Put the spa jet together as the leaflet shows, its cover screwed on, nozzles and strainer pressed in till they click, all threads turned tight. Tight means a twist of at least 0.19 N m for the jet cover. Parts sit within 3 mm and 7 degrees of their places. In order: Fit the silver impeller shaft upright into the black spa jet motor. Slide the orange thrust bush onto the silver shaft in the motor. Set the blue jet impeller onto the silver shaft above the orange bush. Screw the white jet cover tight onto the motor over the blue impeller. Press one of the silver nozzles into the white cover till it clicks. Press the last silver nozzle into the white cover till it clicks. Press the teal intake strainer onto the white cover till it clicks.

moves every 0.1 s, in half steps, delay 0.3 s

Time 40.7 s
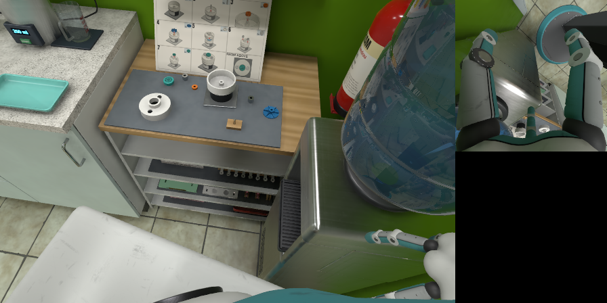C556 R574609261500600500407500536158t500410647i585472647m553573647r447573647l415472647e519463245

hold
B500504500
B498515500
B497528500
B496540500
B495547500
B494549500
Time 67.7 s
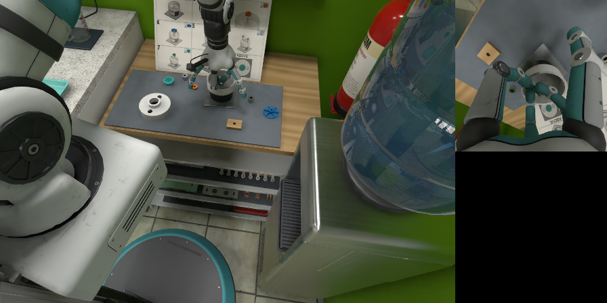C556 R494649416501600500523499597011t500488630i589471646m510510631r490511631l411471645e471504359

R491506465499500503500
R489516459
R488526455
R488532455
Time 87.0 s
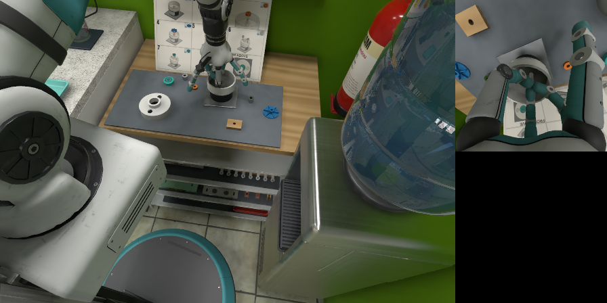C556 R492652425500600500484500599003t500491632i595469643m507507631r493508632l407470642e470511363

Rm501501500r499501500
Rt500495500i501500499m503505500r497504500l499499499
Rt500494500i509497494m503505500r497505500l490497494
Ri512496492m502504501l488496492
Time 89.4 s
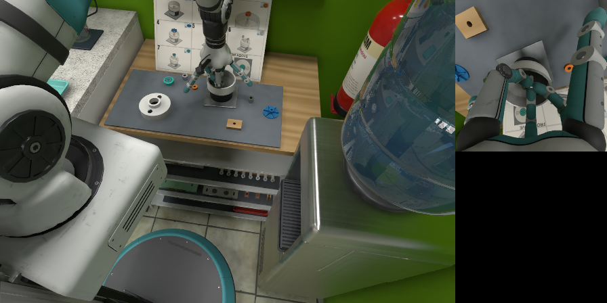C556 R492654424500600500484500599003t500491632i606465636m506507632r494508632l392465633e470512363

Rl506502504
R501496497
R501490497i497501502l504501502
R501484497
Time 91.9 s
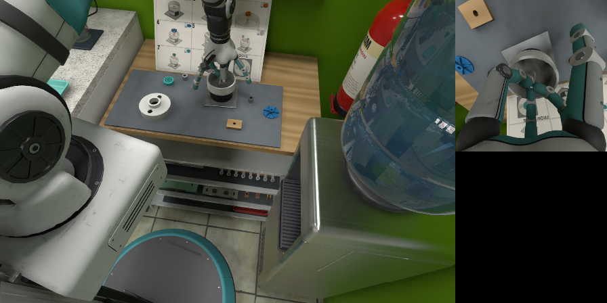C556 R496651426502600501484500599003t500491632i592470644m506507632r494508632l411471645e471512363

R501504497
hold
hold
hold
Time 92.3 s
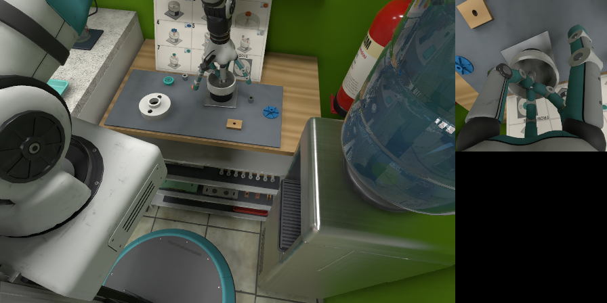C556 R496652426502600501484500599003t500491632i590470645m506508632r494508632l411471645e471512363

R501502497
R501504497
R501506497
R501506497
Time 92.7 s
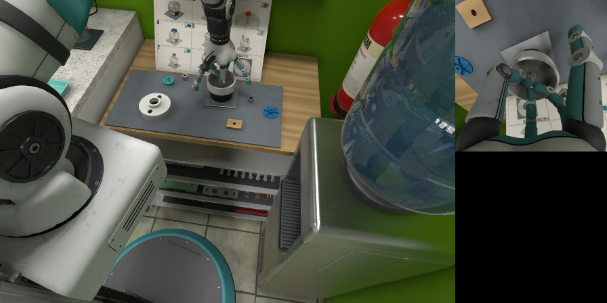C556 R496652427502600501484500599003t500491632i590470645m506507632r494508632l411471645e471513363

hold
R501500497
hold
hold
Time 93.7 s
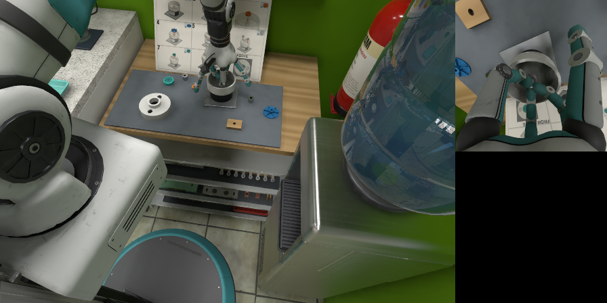C556 R496654427502600501484500599003t500490632i590470645m506508632r494508632l411471645e471514364

Rm501501499r499501499
Rt500495499i501500499m503504499r497504499l498500499
Rt500494500i512496493m503506500r496505500l488496493
Rt500496500i516495490m502504501l485495491
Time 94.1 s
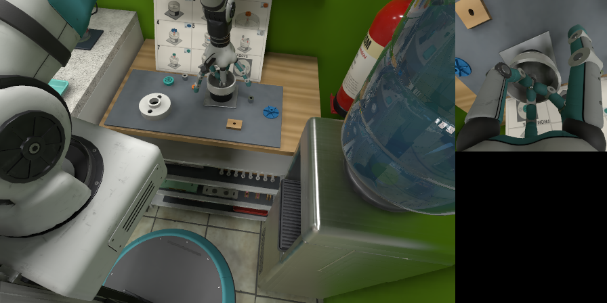C556 R496654426502600501484500599007t500489632i590470645m507509632r494509633l411471645e471514364

Ri517495488r499502501l485495490
Ri510497492l488496491
Ri507498494l491497492
Ri505498496l494498495
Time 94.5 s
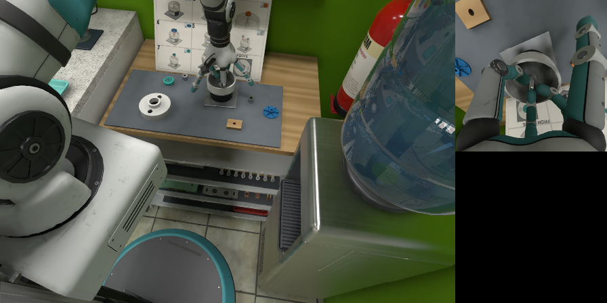C556 R496654426502600501484500599018t500483632i605466636m510514632r490514633l397467637e471514364

Ri503499497l496499497
hold
R501492497t500496500m502503500r498503499
R499480498t500493500m504506500r496505499
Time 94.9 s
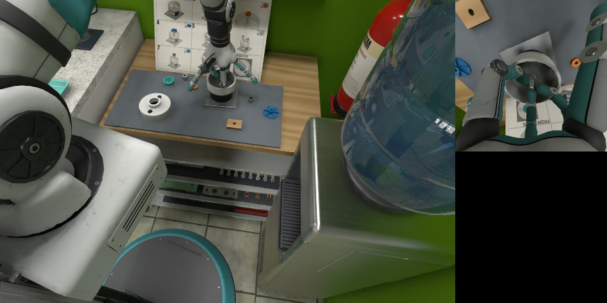C556 R496654426502600501484500599018t500483632i612464630m510514632r490514633l388464630e471514364

R497468499500498500500r496505500
R493466498500492500500
R481472505498484501500
R463482516498478501500
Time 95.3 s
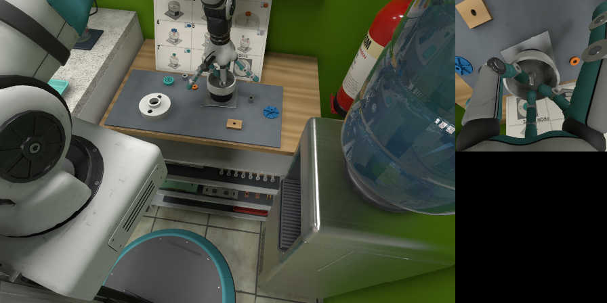C556 R496650427502600501484500599029t500477632i612463629m513518632r487518632l387463629e471511363

R449492523498472501500
R438502527498468501500
R433512527498466501500
R437522525498468501500
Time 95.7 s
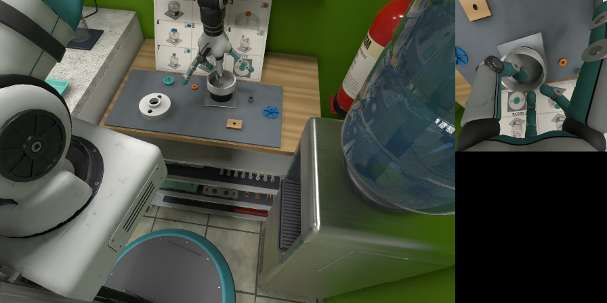C556 R488647430502600500468501595032t500476632i612463629m514520632r486519633l387463629e466509363

R448530521498472501500
R461538516498476501500
R474540510498482501500
R486536503500488500500
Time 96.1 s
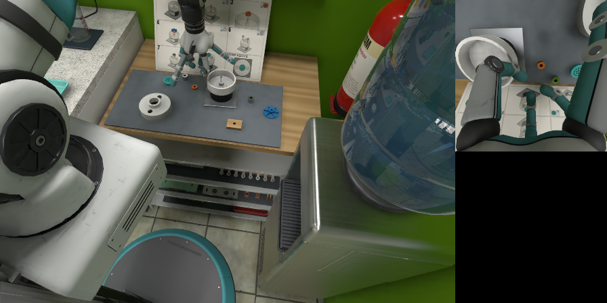C556 R474651436502600498446503584032t500476632i612463629m514520632r486519633l387463629e459515368

R496528499500492500500
R499518498
R501510497
R501504497
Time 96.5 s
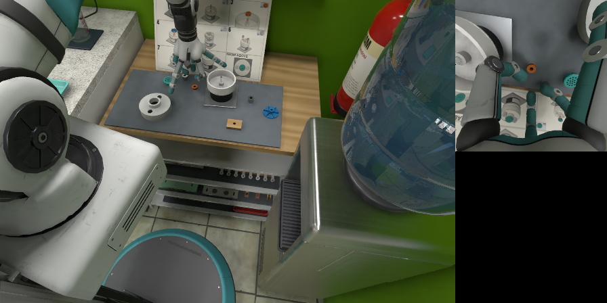C556 R470660437502600497437504578032t500476632i612463629m514520632r486519633l387463629e457522371

R501502497
hold
hold
R501496497
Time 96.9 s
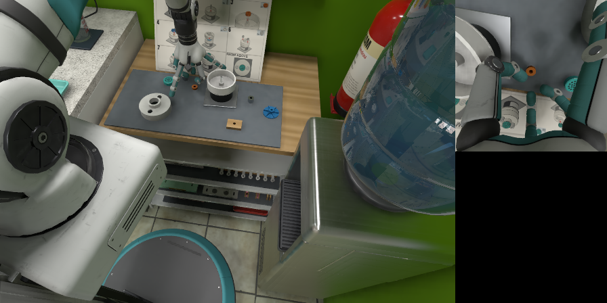C556 R470662437502600497437504578032t500476632i612463629m514520632r486519633l387463629e457523371

hold
R501502497502498499500
R501510496504498499500
R500520494502498499500
R502530495
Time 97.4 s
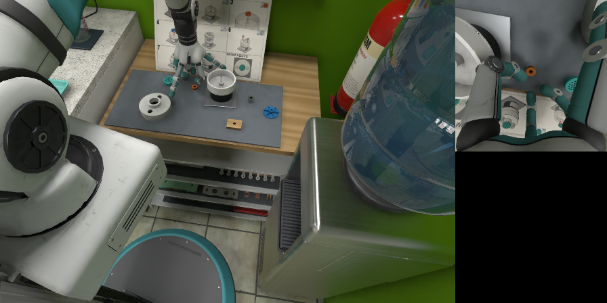C556 R470662437502600497437504578032t500476632i612463629m514520632r486519633l387463629e457523371

R502534495
R501532496
R501524497502500499500
R501516497
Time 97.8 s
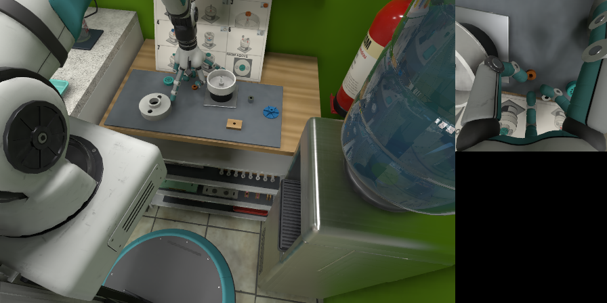C556 R470666437503600498436503577032t500476632i612463629m514520632r486519633l387463629e457526372

R502506499
R501502497
hold
hold
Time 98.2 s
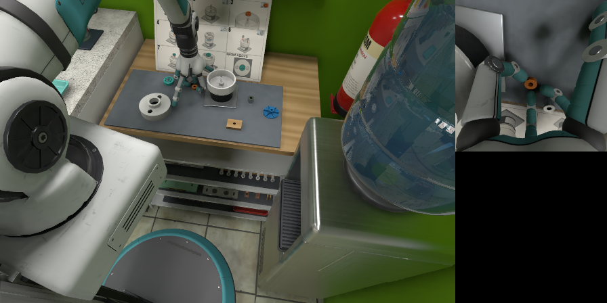C556 R470672437503600499436503577032t500476632i612463629m514520632r486519633l387463629e457531373

hold
Rt500503500m498497500r502497500
Rt500505500m497496500r503496500
Rr503496500
Rt500504501m497496500r503496500
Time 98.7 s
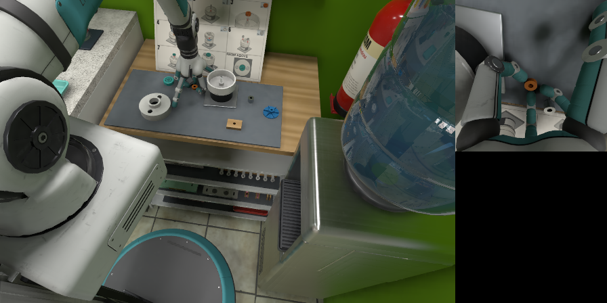C556 R470673437503600499436503577032t500476632i612463629m514520632r486519633l387463629e457532373

Rt500504501m497496500r503496500
Rt500504500m497496500r503496500
Rt500501499m500499499r500499499
Rt500503497i499500501m499498497r501498497l501500501
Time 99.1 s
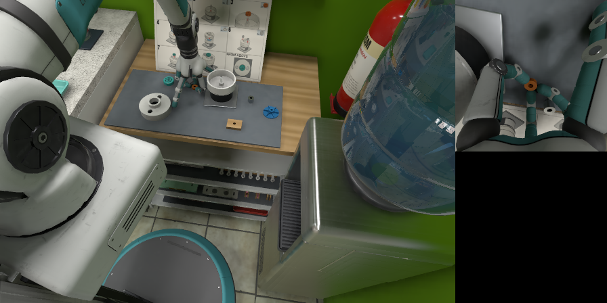C556 R470673437503600499436503577020t500482633i612463629m511515633r490515633l387463629e457531373

Rt500505496i496501503m497496496r503496496l504501503
Rt500507495i494502505m496495496r504495496l507502506
Rt500506496i494502505
Ri494502505l506502505
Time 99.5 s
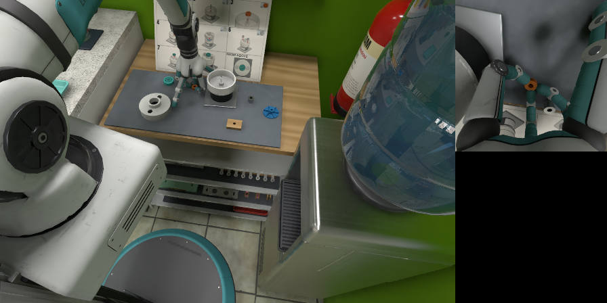C556 R470673437503600499436503577017t500483632i612463630m510514632r490513632l388464630e457531373

Ri494502505l506502505
Ri494502504l506502505
Ri494502504l506502504
R502496499i494502504l503501502
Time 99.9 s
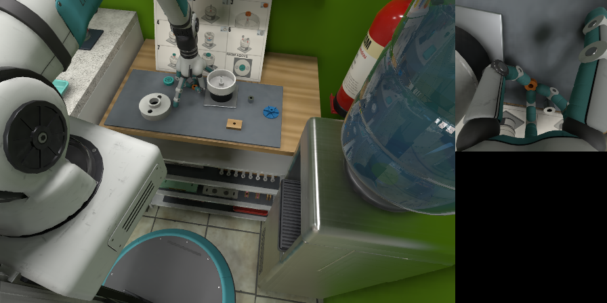C556 R470673437503600499436503577016t500484632i606465634m510513632r490513632l395466636e457531373

R499492498i494502504
R499484498i494502504l504501502
R501472497i494502504l504501502
R503454497i494502504l504501502
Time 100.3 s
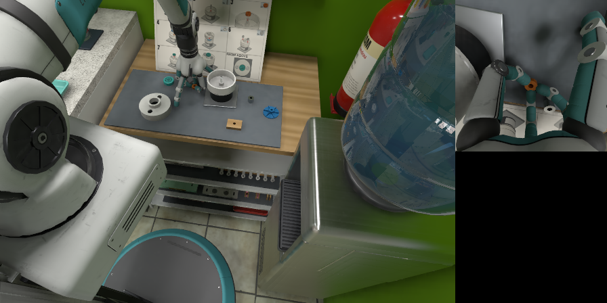C556 R470672437503600499436503577016t500484632i602467637m510513632r490513632l400467639e457531373

R509434495i494502503l505502503
R522418490i494502503r504496497l505502503
R538412482i495502503
R555418476
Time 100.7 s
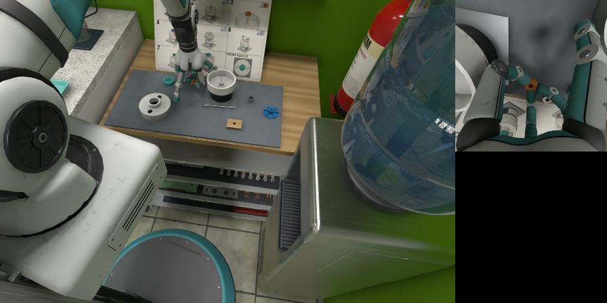C556 R471665437503600499436503577016t500484632i596469641m510513632r490513632l404469642e457526372

R570434470
R576456468
R572480469
R557502475
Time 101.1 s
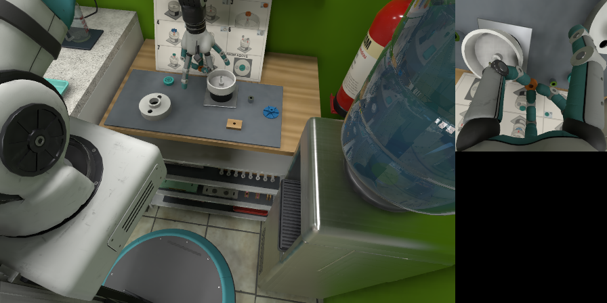C556 R480647433503600500436502577016t500484632i590471645m510513632r490513632l408470644e461511366

R536516483
R519520489
R509518495
R503510497
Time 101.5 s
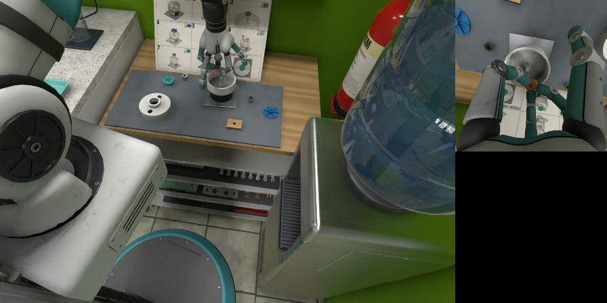C556 R494644427503600499436502577016t500484632i590471645m510513632r490513632l408470644e468507361

R501506497
hold
hold
hold
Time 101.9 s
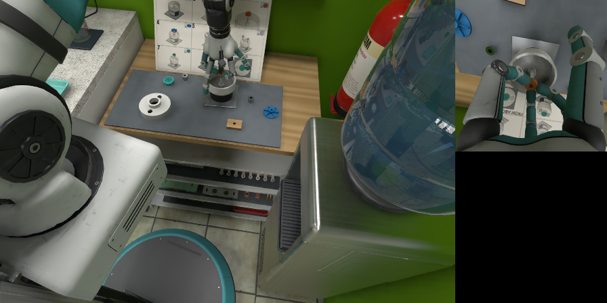C556 R496648426503600499436503577016t500484632i590471645m510513632r490513632l408470644e470510362

R499502498496500495500
R499506498491500493500
R499506498
R501504497
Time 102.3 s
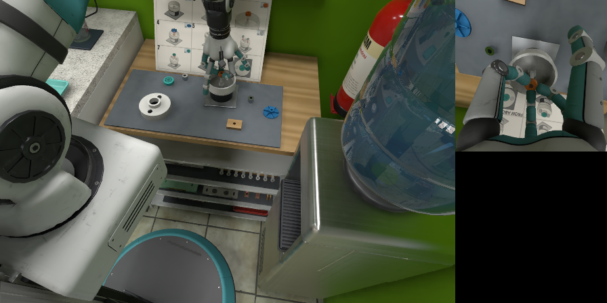C556 R496648426504600499436503577016t500484632i590471645m510513632r490513632l408470644e470510362

R501504497
R501506497
R499506498
R499504498
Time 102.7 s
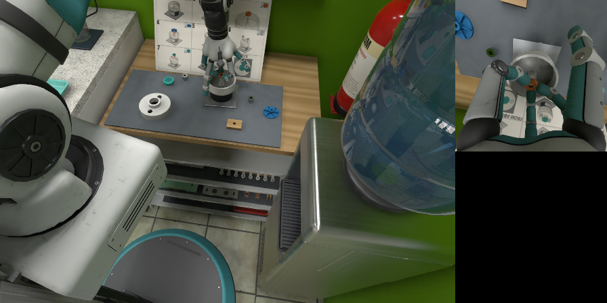C556 R496650426506600495436508577016t500484632i590471645m510513632r490513632l408470644e469512364

R501502497
hold
Ri499500500m496496497r505496496l501500500
hold
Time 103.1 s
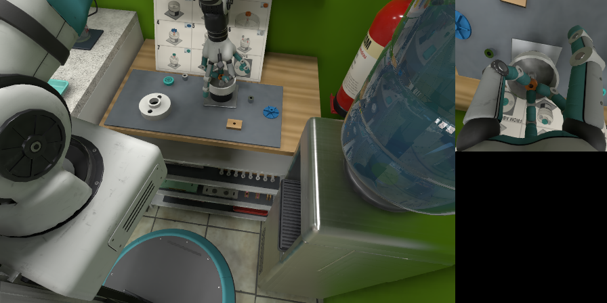C556 R496652426506600495436508576016t500484632i590471645m510513632r490513632l408470644e469514364

hold
R499502498l502501501
R499508498
R501510497
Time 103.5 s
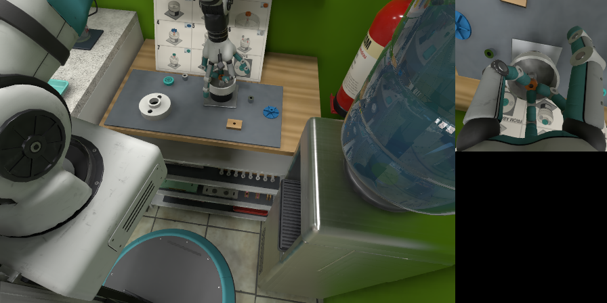C556 R496652426506600495436508576016t500484632i589471645m510514632r491513632l410470645e469514364

R501508497
R501506497
R501504497
hold
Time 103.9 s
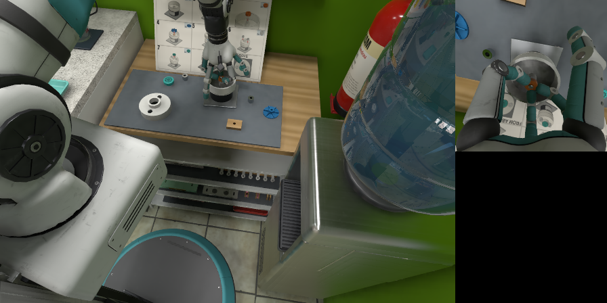C556 R496654426506600495436508576016t500484632i589471645m510514632r491513632l411471645e469515365

hold
Rt500504498m496497497r503497497
Rt500501499m499499499r501499499
Rt500499500m500501500r500501500
